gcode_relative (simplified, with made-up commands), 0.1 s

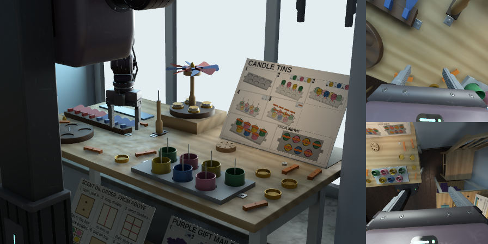R 392 -473 495, 0 0 -100, 0 -100 0, 110. L 415 239 79, 0 0 -100, 39 -92 0, 82. Base. Camera -787 -1080 665, 71 63 -31, 66 -75 0

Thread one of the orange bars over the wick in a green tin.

T2 G91 G1 X15.7 Y12.3 Z3.9 A0.1 B0.0 C0.3 S81.6
